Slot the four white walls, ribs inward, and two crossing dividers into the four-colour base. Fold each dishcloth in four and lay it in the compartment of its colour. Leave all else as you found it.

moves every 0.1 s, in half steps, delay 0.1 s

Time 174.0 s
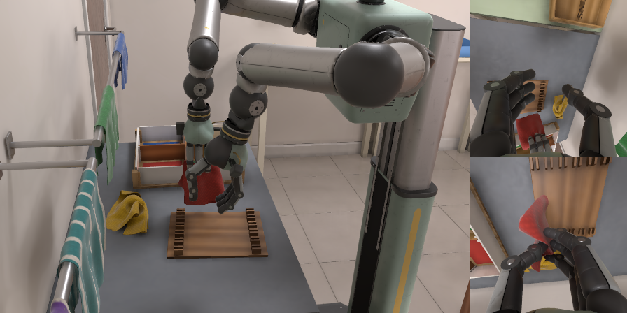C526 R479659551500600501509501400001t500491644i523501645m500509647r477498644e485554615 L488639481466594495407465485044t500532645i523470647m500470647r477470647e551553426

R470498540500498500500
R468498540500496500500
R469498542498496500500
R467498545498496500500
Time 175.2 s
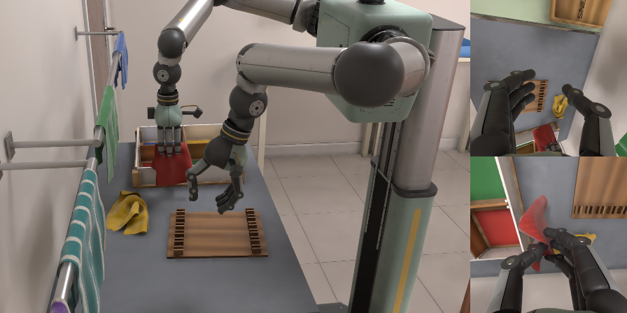C526 R456660580500600500515500401001t500491644i523501645m500509647r477498644e487553638 L488639481466594495407465485044t500532645i523470647m500470647r477470647e551553426

R479508550
R481506548
R484508547
R488510544
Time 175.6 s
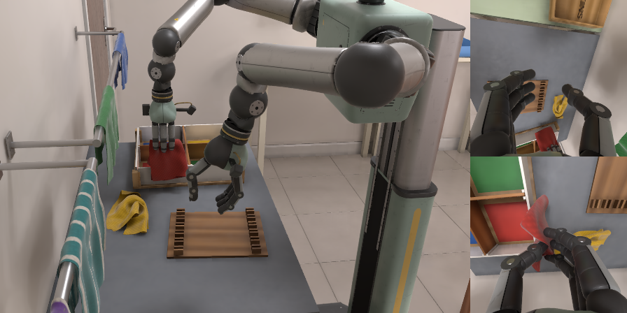C526 R451661589499600500516500401001t500491644i523501645m500509647r477498644e488554644 L488639481466594495407465485044t500532645i523470647m500470647r477470647e551553426

R489512542
R493512539
R495512540
R497512540
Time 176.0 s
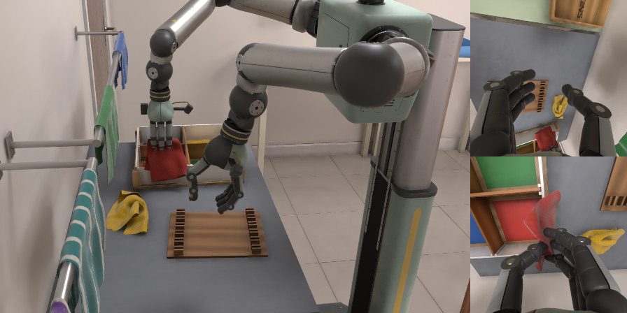C526 R448664598499600500516500401001t500491644i523501645m500510647r477498643e490555649 L488639481466594495407465485044t500532645i523470647m500470647r477470647e551553426

R497514538
R496514536
R496514536
R496512536e504522518
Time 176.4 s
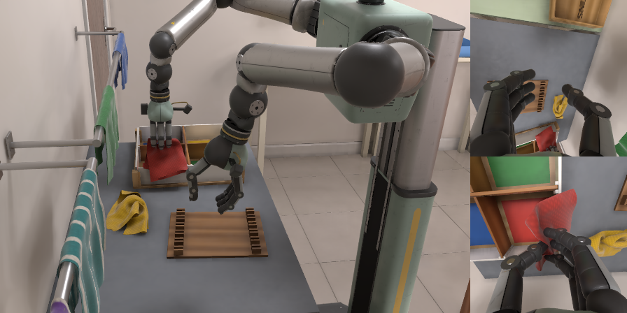C526 R447668607500600500516500401001t500491644i523501645m500510647r477498643e491557654 L488639481466594495407465485044t500532645i523470647m500470647r477470647e551553426

R498514533
R497516532
R497516530
R498516527
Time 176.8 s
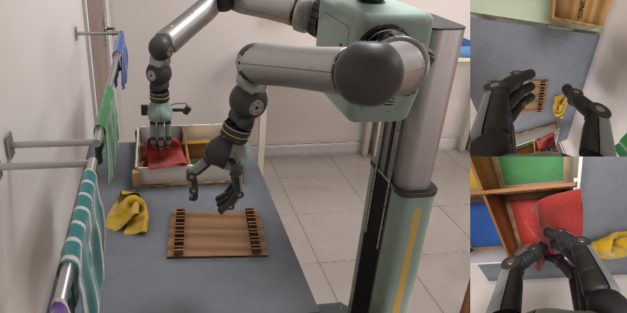C526 R446671613500600500516500401001t500491644i523501645m500510647r477498643e493561658 L488639481466594495407466485044t500532645i523470647m500470647r477470647e551553426

R500518527
R498518525
R498516525
R499518523e505526511
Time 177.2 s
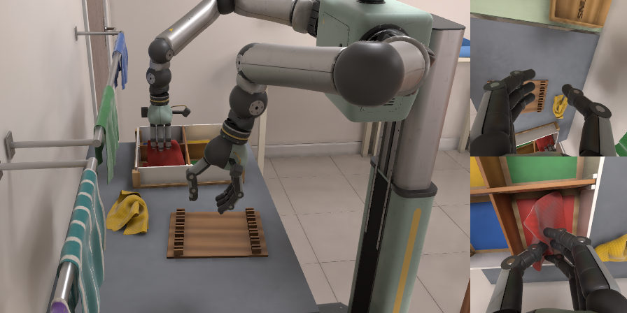C526 R445675620500600500516500401001t500491644i523501645m500510647r477498643e494563660 L488639481466594495407466485044t500532645i523470647m500470647r477470647e551553426

R499520521
R500520518
R499518515
R501522512
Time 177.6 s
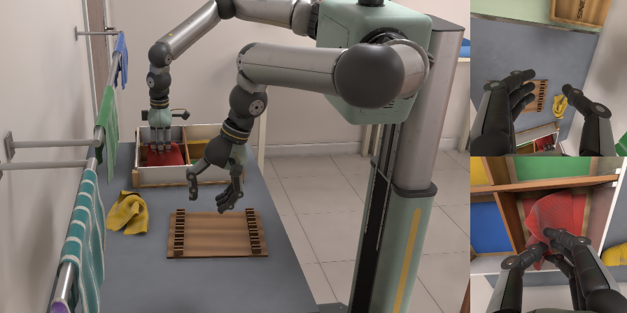C526 R444680624500600500516500401001t500491644i523501645m500510647r477498643e495567662 L488639481466594494407465485044t500532645i523470647m500470647r477470647e551554426

R500522510
R500520508
R501520506
R501520504
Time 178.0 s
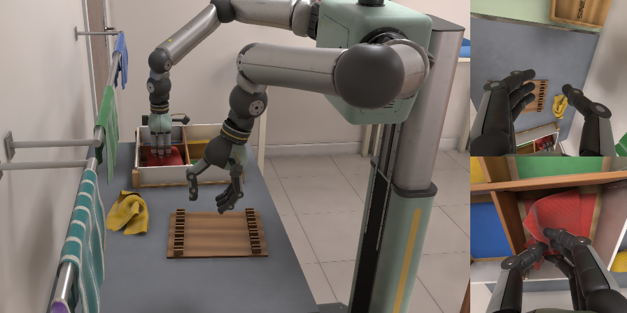C526 R444685626500600500516500401001t500491644i523501645m500510647r477498643e494570662 L488639481466594494407465485044t500532645i523470647m500470647r477470647e551554426

R500518502
R502518501
R502516500
R502514500
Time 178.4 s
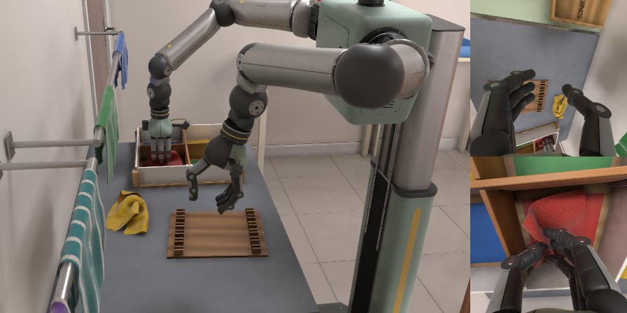C526 R444690627500600500516500401001t500491644i523501645m500510647r477498643e494573661 L488639481466594494407466485044t500532645i523470647m500470647r477470647e551554426

hold
R502502501
hold
hold
R503490497
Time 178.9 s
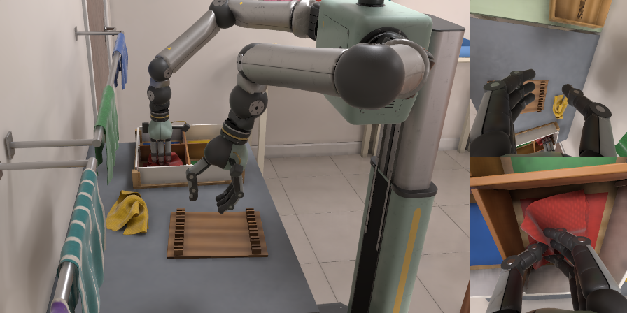C526 R444691627500600500516500401001t500491644i523501645m500510647r477498643e494574661 L489639481466594495407465485044t500532645i523470647m500470647r477470647e551554426

R503480493
R502474491
R502474491
R502472491
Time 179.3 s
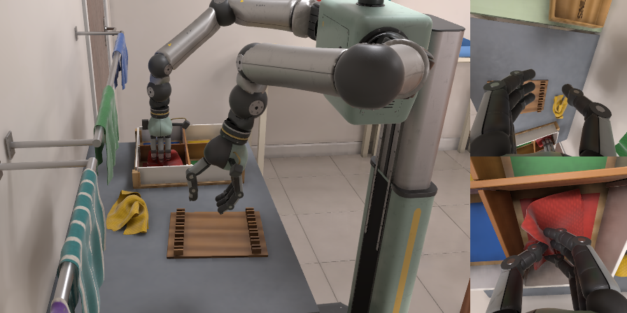C526 R444687625499600500516500401001t500491644i523501645m500510647r477498643e494573661 L488639481466594494407466485044t500532645i523470647m500470647r477470647e551554426

R502472491
R504470491
R504468489
R503470485
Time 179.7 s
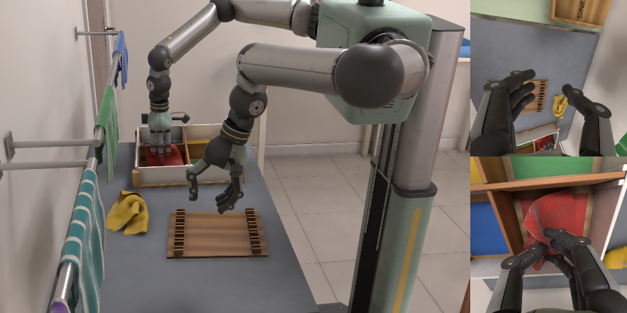C526 R444681623499600500516500401001t500491644i523501645m500510647r477498643e494570662 L488639481466594494407466485044t500532645i523470647m500470647r477470647e551554426

R504470483
R505470476
R504474474
R504476474500502498500
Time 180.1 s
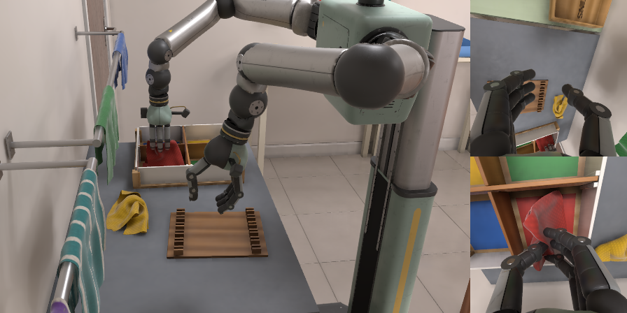C526 R444675619499600500516500401001t500491644i523501645m500510647r477498643e494567661 L488639481466594494407465485044t500532645i523470647m500470647r477470647e551554426

R506476472
R506478472500500500500
R504478472e491486481
R506482472e491486480
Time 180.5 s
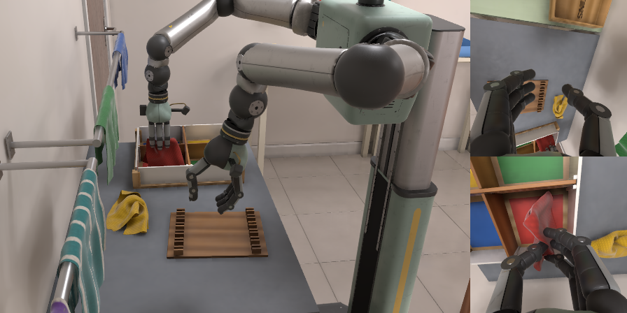C526 R445670613500600500516500401001t500491644i523501645m500510647r477498643e493565659 L488639481466594494407466485044t500532645i523470647m500470647r477470647e551554426

R507488470
R506492472
R504496474
R505500476
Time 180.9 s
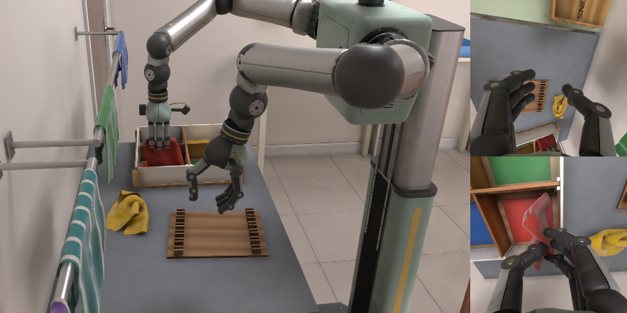C526 R446668606500600500516500401001t500491644i523501645m500510647r477498643e491563655 L488639481466594495407466485044t500532645i523470647m500470647r477470647e551554426

R506500480
hold
R504498499
R502498501
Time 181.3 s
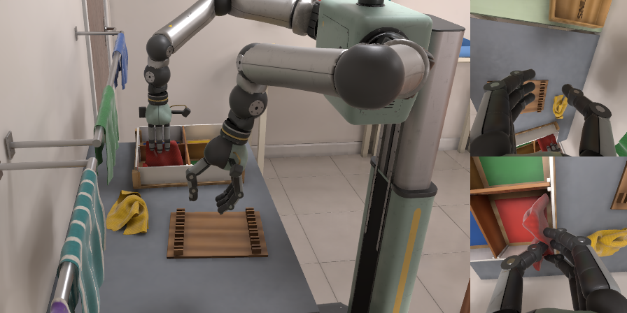C526 R446669603500600500516500401001t500491644i523501645m500510647r477498643e490563653 L488639481466594495407466485044t500532645i523470647m500470647r477470647e551554426

hold
hold
hold
hold
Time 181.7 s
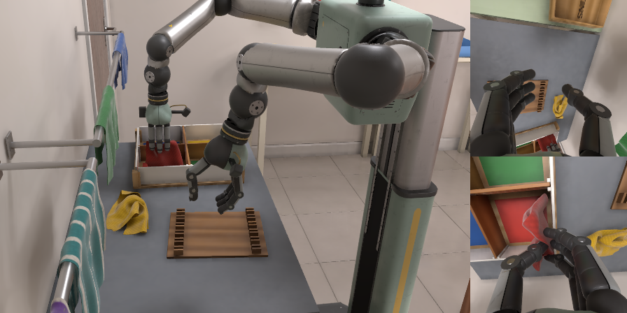C526 R446668603500600500516500401001t500491644i523501645m500510647r477498643e490563653 L488639481466594495407465485044t500532645i523470647m500470647r477470647e551554426

hold
hold
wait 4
R501504498
R501510494
